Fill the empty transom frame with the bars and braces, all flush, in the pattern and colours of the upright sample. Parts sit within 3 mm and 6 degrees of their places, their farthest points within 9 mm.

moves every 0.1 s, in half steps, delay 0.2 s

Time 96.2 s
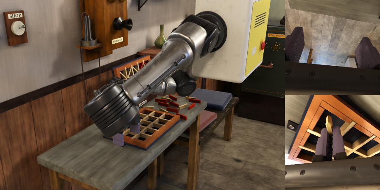C521 R473658564500600500478500598007e548618598 L485638499501600500552499585094e481576418

hold
hold
R503506500
R503510500
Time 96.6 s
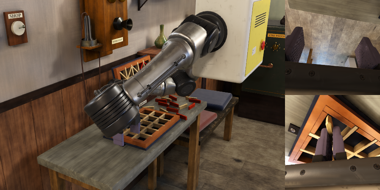C521 R473659564500600500477500597007e547618597 L486638499501600501552499585094e481576418

R503510500
R500510500
R500518500
R500526500
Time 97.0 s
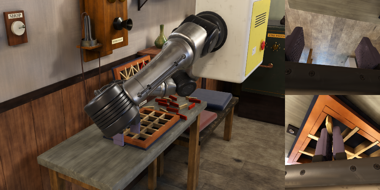C521 R473661564500600500477500597007e548618597 L486638499501600501552499585094e481576418

R501530501
R504528502
R501514501
R500504500 L500500500
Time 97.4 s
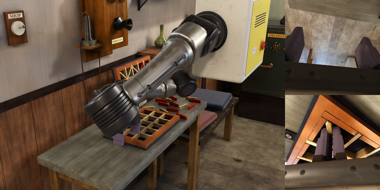C521 R473665563500600500477500597007e548619596 L486638499501600501552499585094e481576418

hold
hold
R500500500
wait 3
R500500500500500500510
R500500500500500500504
hold
hold
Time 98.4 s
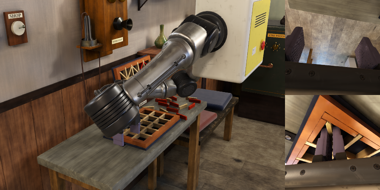C521 R473666563500600500477500597007e548619596 L486638499501600501552499585094e481576418

hold
hold
hold
hold
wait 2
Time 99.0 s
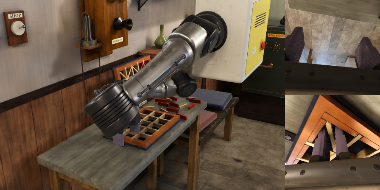C521 R473666563500600500477500597014e548619596 L486638499501600501552499585094e481576418

hold
hold
R500476500
R504454504
R524458524500508500500
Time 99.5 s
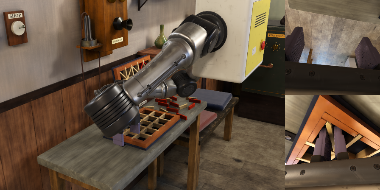C521 R473666563500600500477500597011e548619596 L486638499501600501552499585094e481576418

R548480548500516500500
R571496568500522500500
R582500577500524500500
R583500579500526500500
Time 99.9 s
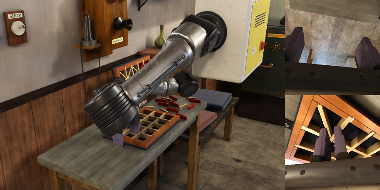C521 R478658568500600500482500598011e553621601 L485638499501600501552499585094e481576418

R583500579501526499500
R583502579501526499500
R583502579499526499500
R583502579499526499500
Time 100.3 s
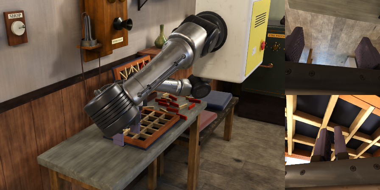C521 R495658585499600500501500600011e571627612 L486638499501600501552499585094e481576418

R582502580500526500500
R580502578500526500500
R582500577501526499500
R582500577501526499500
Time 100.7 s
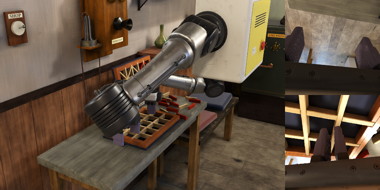C521 R513658602500600500520500598011e591629621 L486638499501600501552499585094e481576418

R582502577500526500500
R576504574500524500500
R568508565500522500500
R548514545500516500500
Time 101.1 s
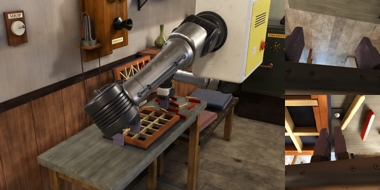C521 R531658618500600500539500592011e611626628 L486638499501600501552499585094e481576418

R530516527500510500500
R512512513
R504504504501502499500
hold
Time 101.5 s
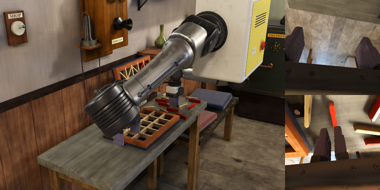C521 R542660629499600500550500587011e623622630 L486638499501600501552499585094e481576418

hold
R496504501500500500513
R493510504
R493512504500498500500
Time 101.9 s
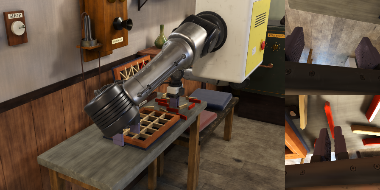C521 R542661629500600500551500586011e624622631 L486638499501600501552499585094e481576418

R491510502
R493510504
R493510504
R494518502
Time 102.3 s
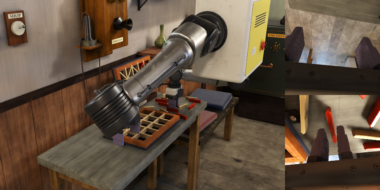C521 R541663630500600500550500587023e622622630 L486638499501600501552499585094e481576418

R499524501
R500518500
hold
hold
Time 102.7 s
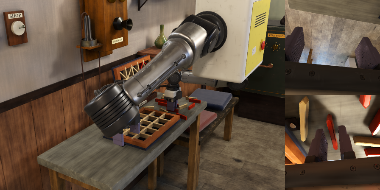C521 R540667631500600500550500587024e621623630 L486638499501600501552499585094e481576418

hold
R500500500500500500476
hold
hold
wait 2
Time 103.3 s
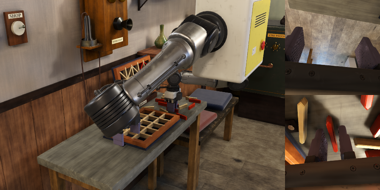C521 R540668630500600500550500587024e621623629 L486638499501600501552499585094e481576418

hold
hold
hold
hold
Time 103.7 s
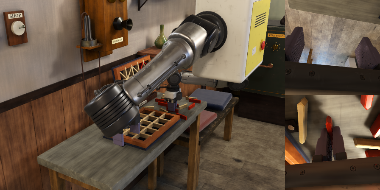C521 R540668631500600500550500587007e621623629 L486638499501600501552499585094e481576418

hold
Re500488521
Re499470547
Re495458561
Re493456562
Re489454560
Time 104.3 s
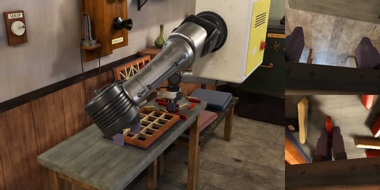C521 R540668630500600501550499587007e621620634 L486638499501600501552499585094e481576418

Re485454556
Re483454550
R499500499e482456546
Re479456543
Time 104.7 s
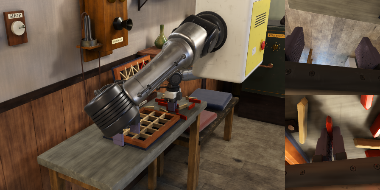C521 R540668631500600501550499587007e619611647 L486638499501600501552499585094e481576418

Re478458541
Re477458537
Re477458534
Re474458531
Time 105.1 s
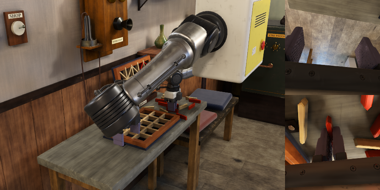C521 R540668631500600501550499587007e615601656 L486638499501600501552499585094e481576418

Re474460528
R500492500e477462526
R500466500e490464522
R498444494
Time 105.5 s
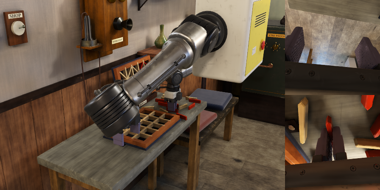C521 R540668630500600501550499587007e609593663 L486638499501600501552499585094e481576418

R484446476499508499500
R467462454499516499500
R450480432500522500500
R440492420500524500500
